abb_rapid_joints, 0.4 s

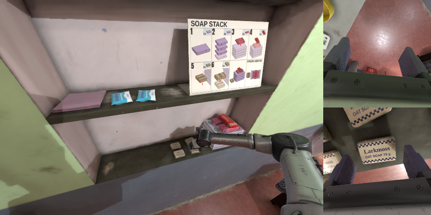R joints 24 84 -50 101 61 -55 58, 423 -578 51, 27 -17 -95, -53 -85 0, 92. L joints -32 127 38 99 120 -85 29, 486 388 409, 0 0 -100, 0 -100 0, 94. Torso joints 465. Head -42 33. Camera 226 -60 715, 62 -57 -54, -67 -74 0
T_ROB_R: MoveAbsJ [24.1,83.9,-49.9,100.6,61.4,-54.6,57.7], vmax, fine, tool0;
T_ROB_R: g_MoveTo 91.6;
T_ROB_L: MoveAbsJ [-32.1,126.8,37.9,98.8,120.1,-85.4,29.2], vmax, fine, tool0;
T_ROB_L: g_MoveTo 94.0;
Set_torso [464.6];
Set_head [-42.4,33.0];

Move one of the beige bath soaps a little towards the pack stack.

T_ROB_R: MoveAbsJ [22.7,80.7,-50.8,97.5,57.8,-52.0,58.8], vmax, fine, tool0;
